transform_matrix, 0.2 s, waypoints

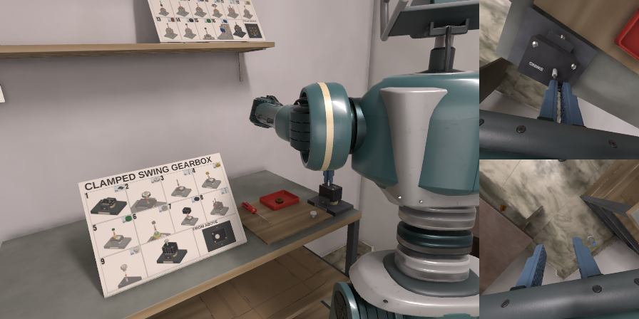R 390 -228 179, -1 0 -100, -2 100 0, 40. L 505 75 97, 0 0 -100, 62 78 0, 6. Base. Camera -549 346 530, 95 6 -30, 5 -100 -6
right matrix: -1.000 -0.016 -0.007 0.390 -0.016 1.000 0.003 -0.228 0.007 0.003 -1.000 0.179; gripper: 0.040
left matrix: -0.782 0.623 0.003 0.505 0.623 0.782 -0.005 0.075 -0.006 -0.001 -1.000 0.097; gripper: 0.006
base: 0.000 0.000 0.000

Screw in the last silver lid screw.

right matrix: -1.000 -0.016 -0.006 0.390 -0.016 1.000 0.003 -0.228 0.006 0.003 -1.000 0.179
left matrix: -0.649 0.761 0.003 0.505 0.761 0.649 -0.004 0.075 -0.005 0.000 -1.000 0.097
